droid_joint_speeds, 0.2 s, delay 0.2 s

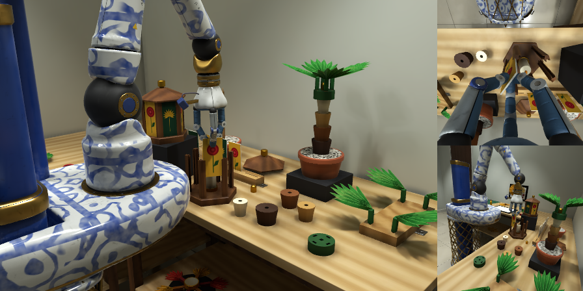R joints -4 9 9 133 -5 38 -42, 369 63 942, 1 -3 -100, 50 87 -2, 0, tips 0 -10 147, 6 4 146, -5 4 146. Torso joints 540. Base. Camera -324 -737 1247, 64 71 -29, 74 -67 -2

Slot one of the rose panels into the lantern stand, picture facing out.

[-0.07, 0.28, -0.07, 0.05, -0.13, -0.32, 0.14, 0.94, 0.000, 0.000, 0.000, 0.000, 0.000, 0.000, 0.000, 0.000, 0.000, 0.000, 0.000, 0.000, 0.00]
